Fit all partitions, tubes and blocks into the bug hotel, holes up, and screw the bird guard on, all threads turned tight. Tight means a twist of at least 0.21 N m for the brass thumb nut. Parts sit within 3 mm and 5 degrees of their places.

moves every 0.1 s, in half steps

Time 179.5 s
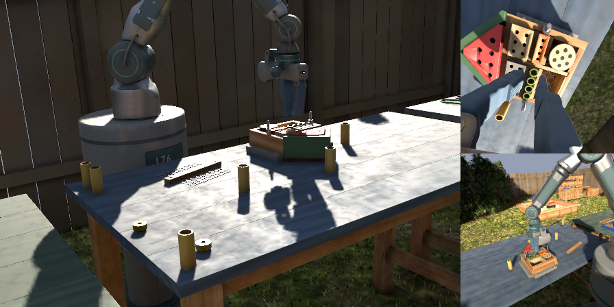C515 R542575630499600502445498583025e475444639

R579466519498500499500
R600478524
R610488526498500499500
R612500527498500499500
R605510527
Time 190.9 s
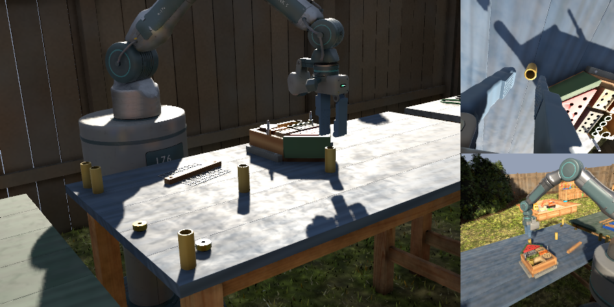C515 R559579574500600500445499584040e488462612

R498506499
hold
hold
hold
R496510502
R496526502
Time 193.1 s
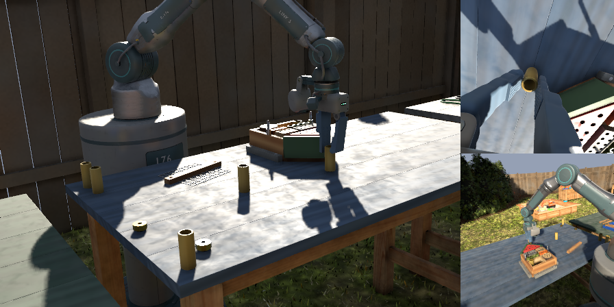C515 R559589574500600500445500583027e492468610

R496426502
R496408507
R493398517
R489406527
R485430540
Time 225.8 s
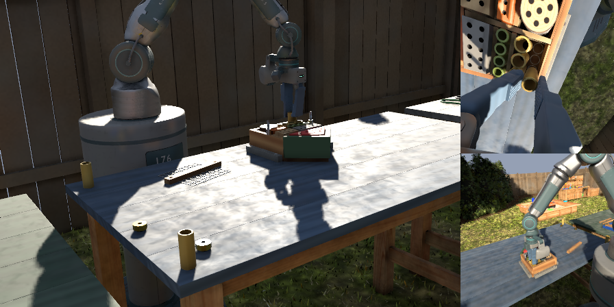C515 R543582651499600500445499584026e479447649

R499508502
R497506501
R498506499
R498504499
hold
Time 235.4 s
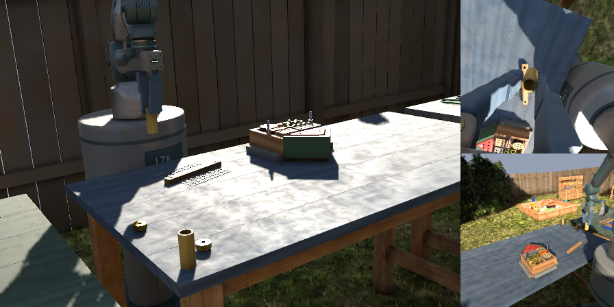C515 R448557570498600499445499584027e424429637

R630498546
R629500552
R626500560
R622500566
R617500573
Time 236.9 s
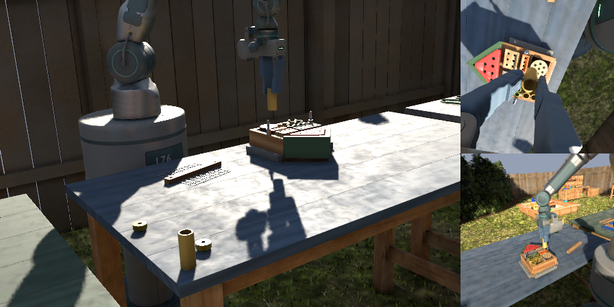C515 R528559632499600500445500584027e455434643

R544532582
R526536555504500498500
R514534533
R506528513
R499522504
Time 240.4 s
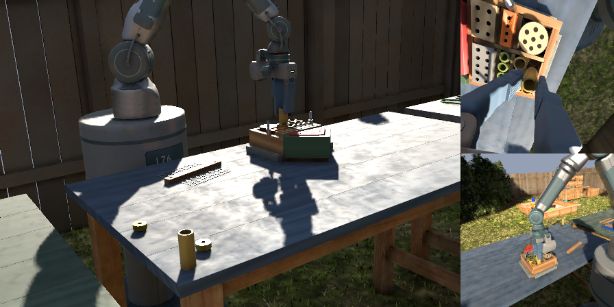C515 R535578646499600501445499584027e472442647

R501506503
R501506503
R501506503
R501508503
R502508504
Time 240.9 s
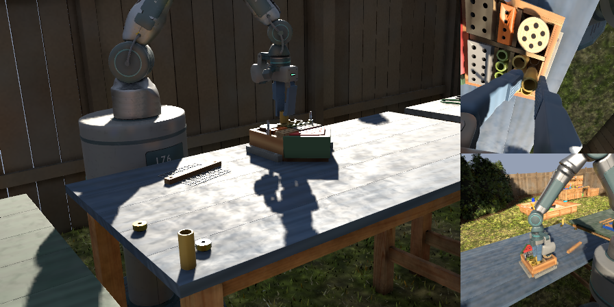C515 R536580647499600501445499584027e474443647

R502508504
R501506503
R501506503
R501506503
R499508502
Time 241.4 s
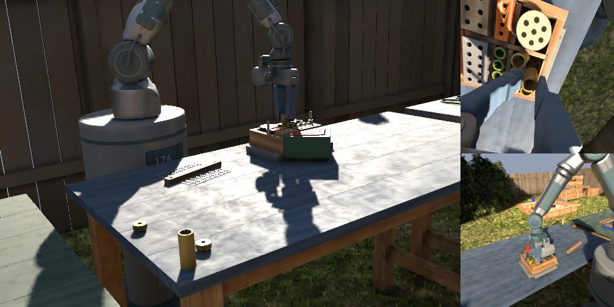C515 R537583647499600501445499584027e476444647

R497508501
R497506501
R497504501
hold
hold
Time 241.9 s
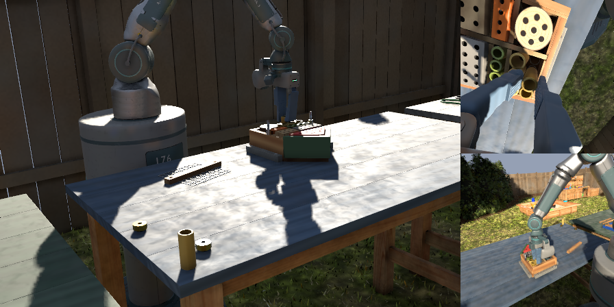C515 R537585647499600501445499584027e477445647

hold
R497498501500500500510
R497496501500500500505
hold
R497496501
hold
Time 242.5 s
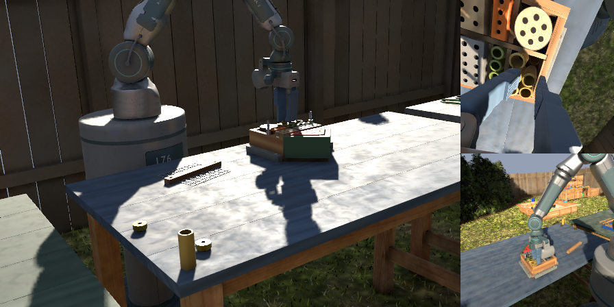C515 R537584648499600501445499584032e477445647

hold
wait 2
R495476497
R492452490500498500500
R484438466499496502500
R476440438499496502508
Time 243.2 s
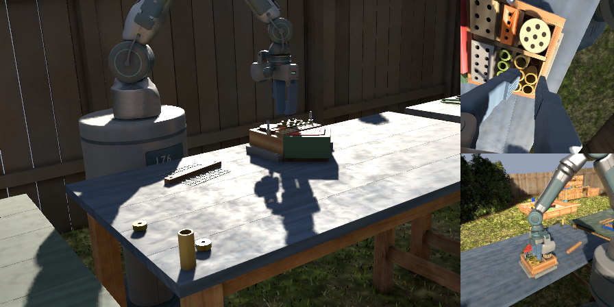C515 R536577645499600501444499583032e472442646

R468452408499494502500
R460464389498492503500
R457478378497490505500
R458488375495490504500
R456494373495490504500
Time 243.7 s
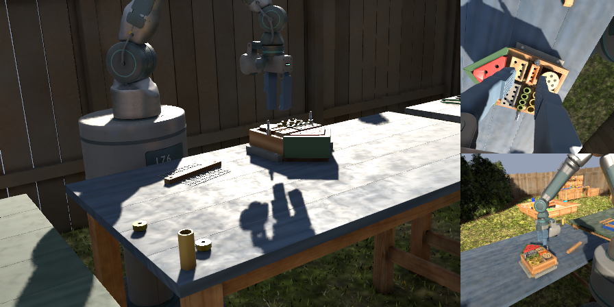C515 R527569617497600500438498579040e463438636

R456496373495488503500
R455498372495488503500
R456498373493488505500
R455498373493488505500
R455498373493486504500
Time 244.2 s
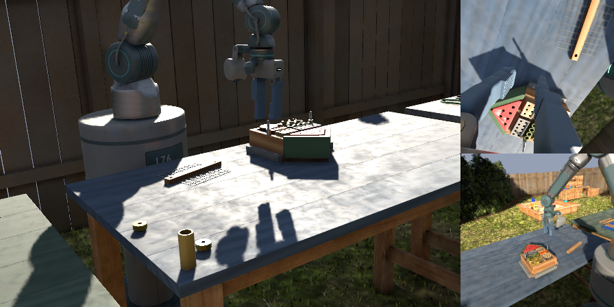C515 R516569585494600496431499572040e460439624

R455500372493486504500
R457498372494486506500
R457498374494486505500
R459498371493484504500
R458500371493484504500
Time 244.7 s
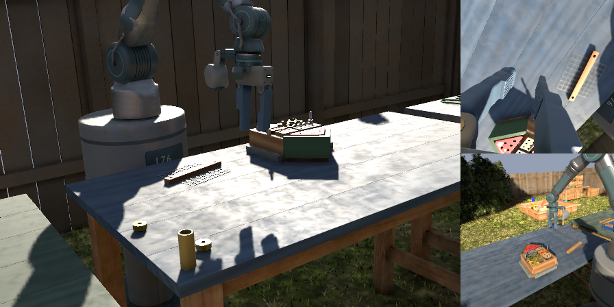C515 R505569553492599492422499563040e458443610

R458498373492486503500
R457498372492486503500
R457498374492486503500
R457500372492486503500
R459498372493486504500
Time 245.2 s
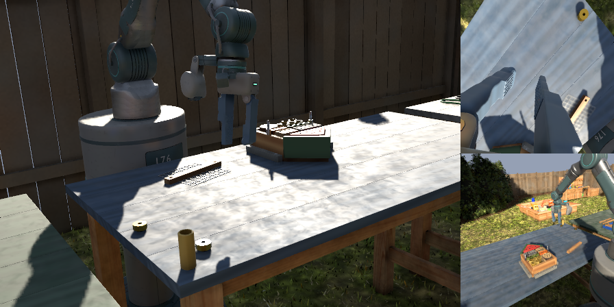C515 R495569521491599487415499552040e456450595

R460498372493486504500
R460498373492486502500
R460498374492486502500
R460498372492488502500
R461500372493490503500
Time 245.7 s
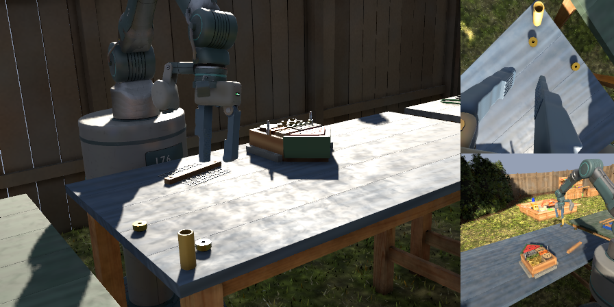C515 R484569488491598482409499542040e453463578

R461502375495490502500
R462508377494490501500
R462514381494490500500
R467524399494492500500
R476528419
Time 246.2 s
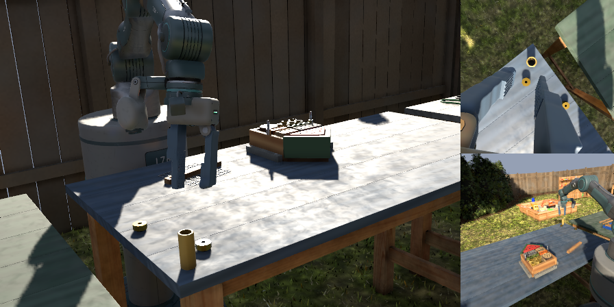C515 R474572458491597478406499534040e450486561

R486532448496496501500
R492530471
R496526489
R499518498
R501512502497500499500
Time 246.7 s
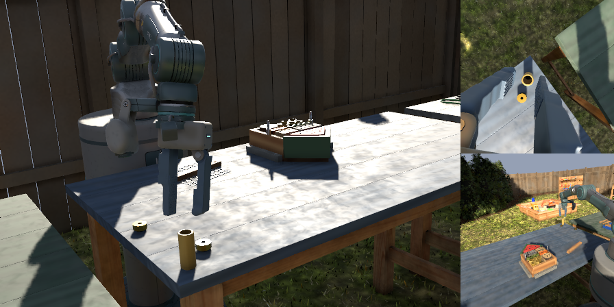C515 R472579450491597477406499533040e449499555

R501506504
R499502504
hold
hold
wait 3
R502496506
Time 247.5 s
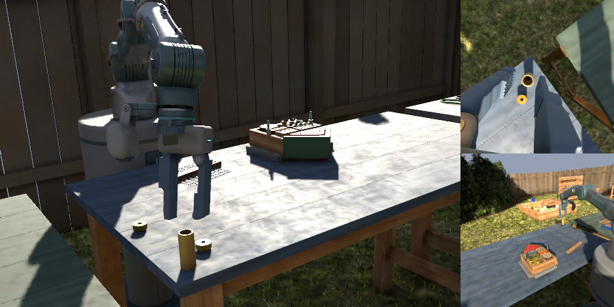C515 R472581450492597476406500533040e449499555

R503496508
hold
hold
hold
R499510504
R500524506
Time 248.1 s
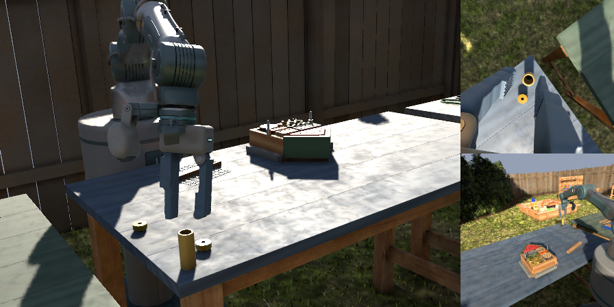C515 R472581450492597476406500533040e450498555

R500538506
R501540504
R499536504
R501526502
R501510502
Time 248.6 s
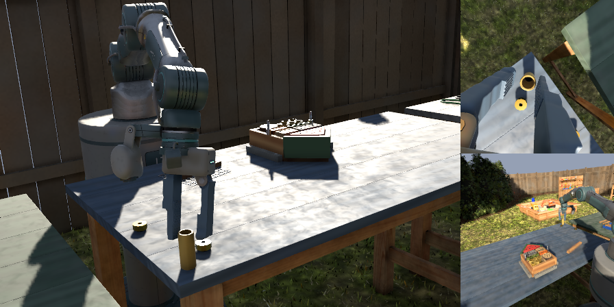C515 R473591451492597476406500533040e450502554

R503500503
R503496503
R501496504498500501460
hold
hold
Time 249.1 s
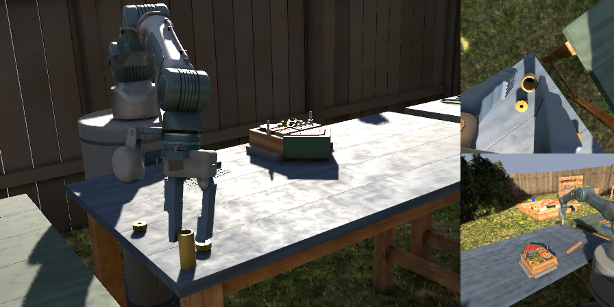C515 R473592451491597475406500533028e450503554

hold
hold
hold
R499478504
R499456504
R500424506
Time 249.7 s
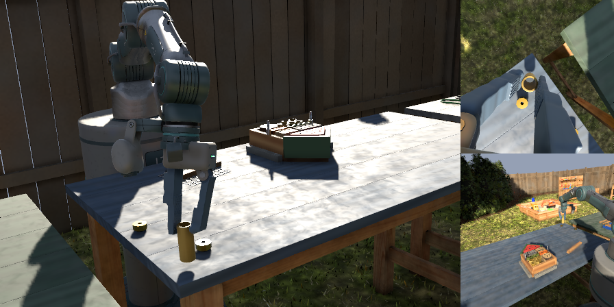C515 R473586451491597475406500533027e450500555

R501404510500502500500
R504388518500504500500
R505388526500506500500
R509410537
R513440548503504501500
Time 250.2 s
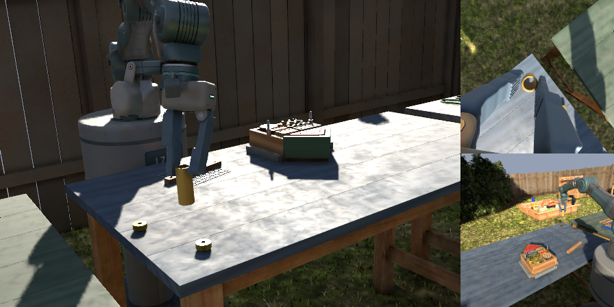C515 R474562456491596475407500536027e450486561

R519470568503506501500
R524488585500508500500
R529496607500508500500
R536496624500508500500
R537496632500510500500
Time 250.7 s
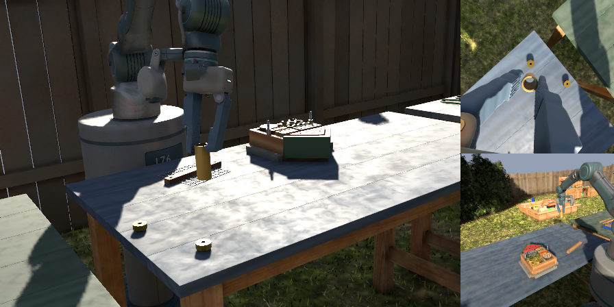C515 R482560480489596476409500542027e452465576

R538496634503512501500
R538498632503514501500
R538500631503514501500
R536498633502514499500
R537498633502514499500
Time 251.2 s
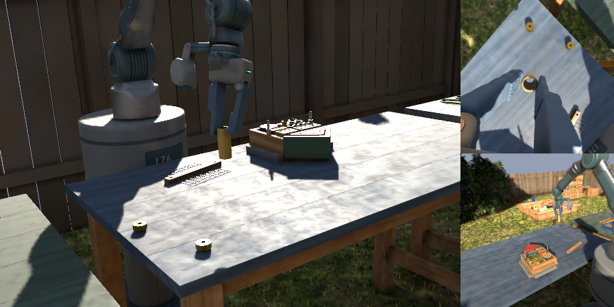C515 R491560514486596477415500553027e454450595

R537498634503514501500
R539498634503514501500
R539498632503514501500
R538498632502514499500
R537498632503514500500
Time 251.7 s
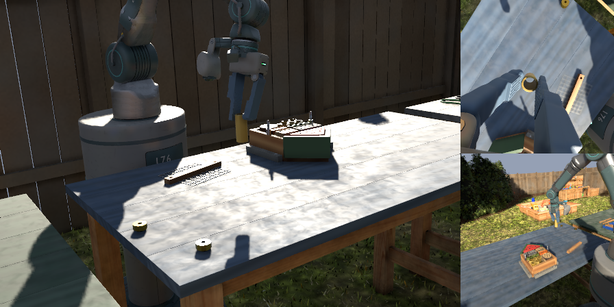C515 R501560547483596479422500563027e456441612

R539498632503514500500
R540498632503516500500
R540500631503516497500
R538498632504514499500
R537498631503512500500
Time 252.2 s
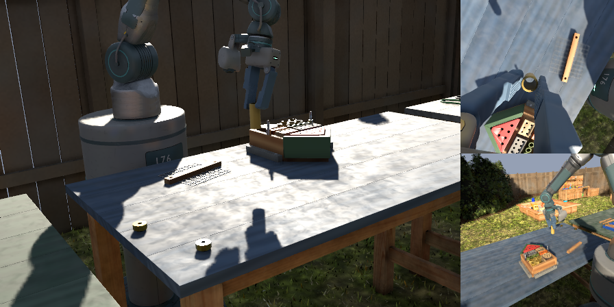C515 R511560580480596482431500572027e458438626

R539498630503512500500
R538498631503514500500
R539498632503514500500
R540498631503512500500
R542498631504510498500
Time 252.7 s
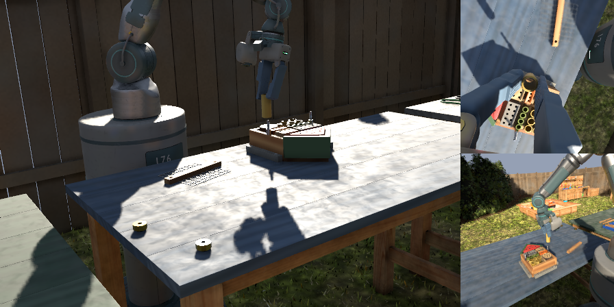C515 R521560613478596484439500579027e461437638

R540498629504510498500
R537500622503510500500
R533504610503508500500
R527520586503506500500
R519536563503504500500
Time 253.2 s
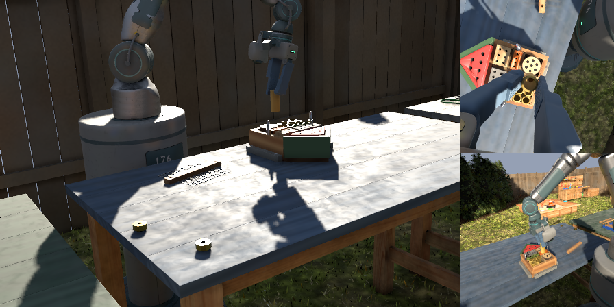C515 R528563640477596486444499583027e468440648

R512542535
R505540518
R499530504501502498500
R499522502
R497514501
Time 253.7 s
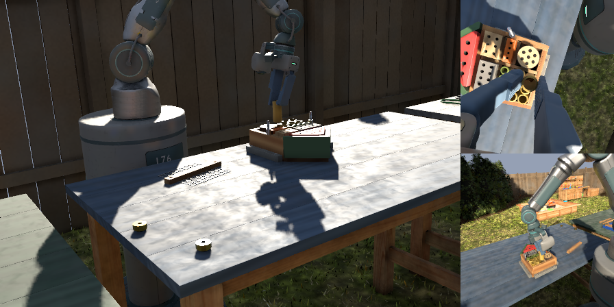C515 R530571643477596487445499584027e474443650

R497508501
hold
R498498499
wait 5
R495498497
hold
hold
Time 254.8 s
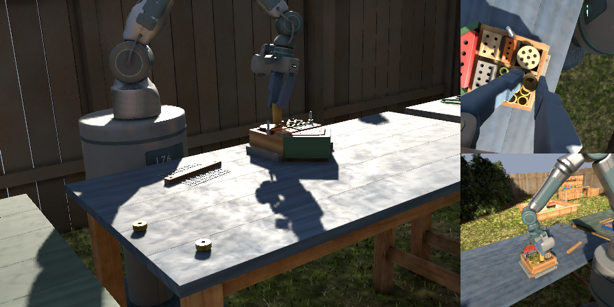C515 R530572643478597487445499584027e475444649

hold
R500498500
R502498501502500501500
R502502501
R503504499
R501508498
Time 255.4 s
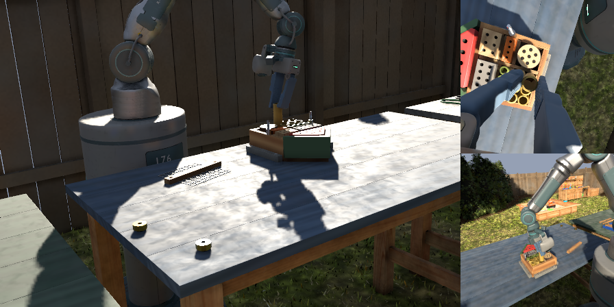C515 R530573643477596487445498584027e476445649

R500508500
R497508501
R497508501
R496508499
R497508501
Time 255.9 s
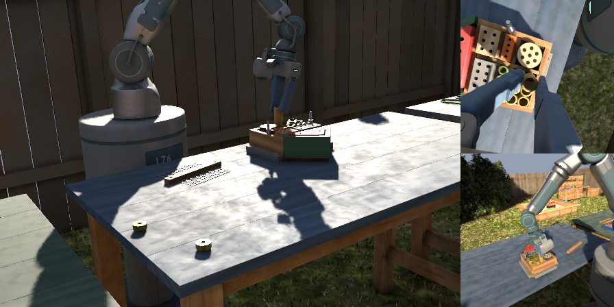C515 R531576643477596487445498584027e478446649

R497506501
R497504501
R497504501
R497506501
R497506501
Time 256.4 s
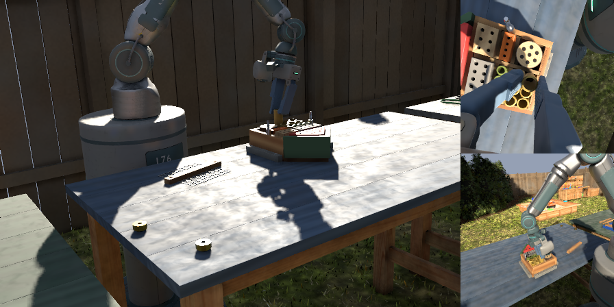C515 R531578643477596487445498584027e479447649

R497508501
R497508501
R498510499
R498508499
R498508499
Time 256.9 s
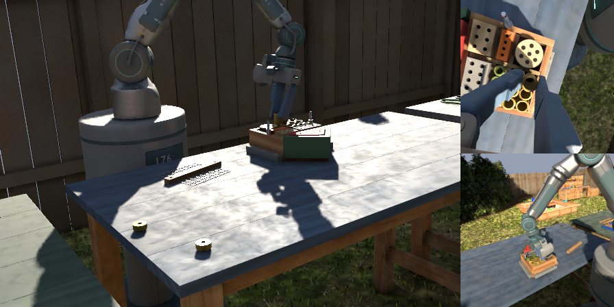C515 R531581643477596487445498584027e481448649

R497508501
R497510501
R497508501
hold
hold
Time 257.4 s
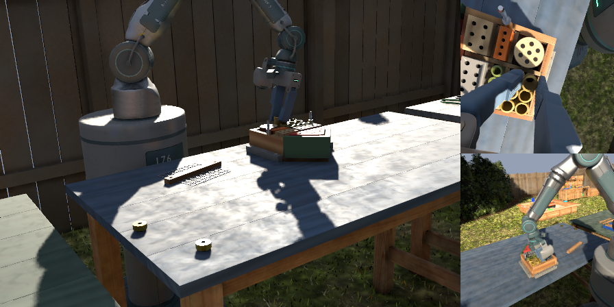C515 R531583643477596487445498584027e482449650

hold
R497496501500500500510
R497496501500500500505
hold
R497498501
hold
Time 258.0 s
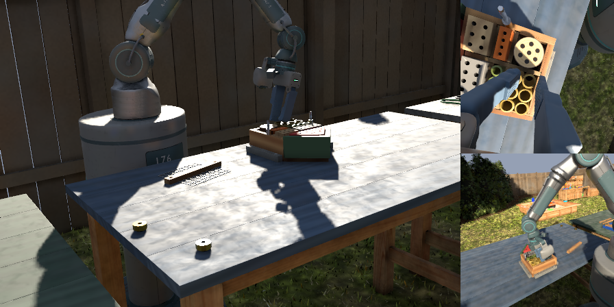C515 R530583643477596487445498584032e482449650

hold
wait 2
R494476498
R488454492
R472444477503498499500
R455452460504496498500
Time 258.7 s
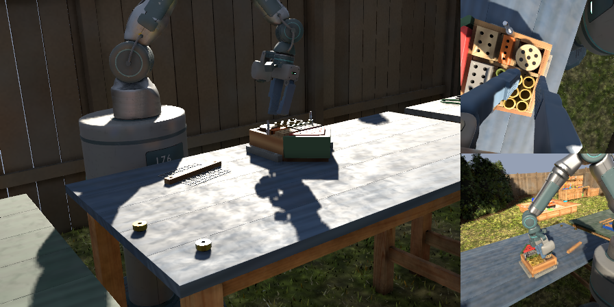C515 R528576641477597488445498583032e477445648

R434468438507494497500
R417480423508494496500
R405492412508492496500
R402496410509490494500
R401498409511490496500
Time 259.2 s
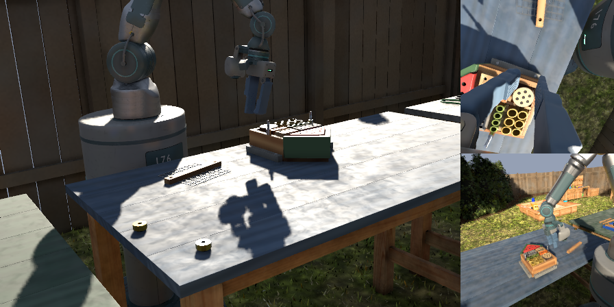C515 R508572622482598494439494579032e459436639

R400498407511490496500
R399498409511490496500
R400498408511490496500
R400500408511490497500
R403504410510490498500
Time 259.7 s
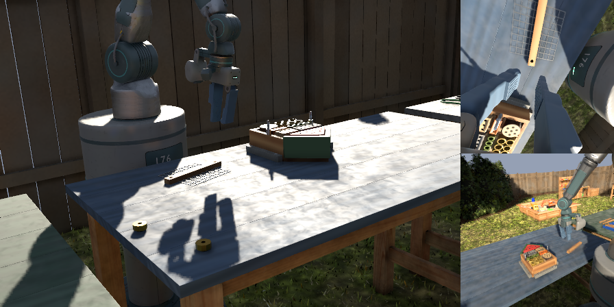C515 R484572599487599504432488573032e445432630

R414522420507490498500
R428542434506492500500
R448564452506494500500
R468572469503496500500
R484566485501496501500
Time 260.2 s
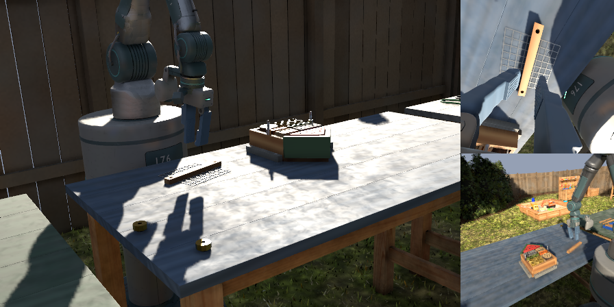C515 R468584583489599511428485567032e446437614

R492548494
R497532500500498500500
R499522501
R499514501
R500508500
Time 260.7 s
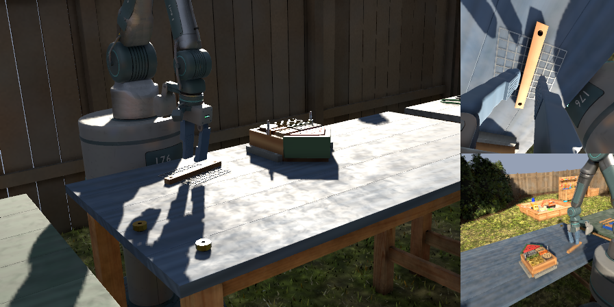C515 R467593582488599511427484566032e451442607

hold
R501500501
hold
hold
R499498501
hold
hold
R500498503
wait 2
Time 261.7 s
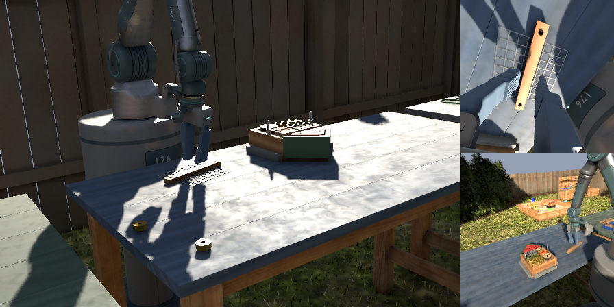C515 R467594583488599511427484566032e451442606

hold
R499510501
R497522500
R499532499500502500500
R499534499
R499528501
